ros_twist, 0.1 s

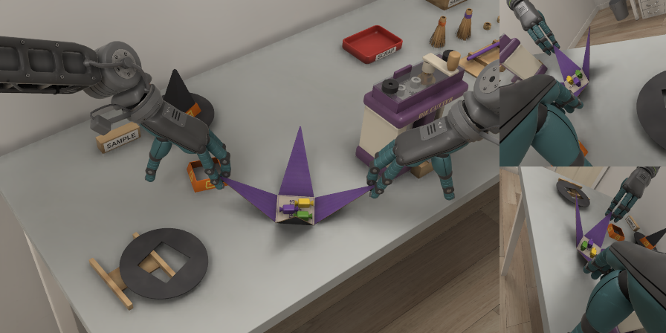R -73 -212 62, 0 0 -100, 50 86 0, 96, tips 15 -12 123, 21 106 124, 4 106 126, -13 107 122. L 111 102 62, 0 1 -100, 50 86 1, 96, tips 16 12 123, 21 -102 125, 3 -106 125, -12 -107 122. Base. Camera -629 335 826, 65 -31 -69, -43 -90 0

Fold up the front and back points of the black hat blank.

right_twist: {linear: {x: 0.036, y: 0.062, z: 0.060}, angular: {x: 0.11, y: -0.04, z: 0.00}}
right_gripper: {position: 0.096}
right_thumb: {thumb_x: 0.000, thumb_y: 0.000, thumb_z: 0.000}
right_index: {index_x: 0.000, index_y: 0.000, index_z: 0.000}
right_middle: {middle_x: 0.000, middle_y: 0.000, middle_z: 0.000}
right_ring: {ring_x: 0.000, ring_y: 0.000, ring_z: 0.000}
left_twist: {linear: {x: -0.035, y: -0.064, z: 0.064}, angular: {x: -0.10, y: 0.04, z: 0.00}}
left_gripper: {position: 0.096}
left_thumb: {thumb_x: 0.000, thumb_y: 0.000, thumb_z: 0.000}
left_index: {index_x: -0.004, index_y: -0.012, index_z: -0.005}
left_middle: {middle_x: 0.003, middle_y: -0.012, middle_z: 0.002}
left_ring: {ring_x: 0.000, ring_y: 0.000, ring_z: 0.000}
cmd_vel: {linear: {x: 0.000, y: 0.000}, angular: {z: 0.00}}
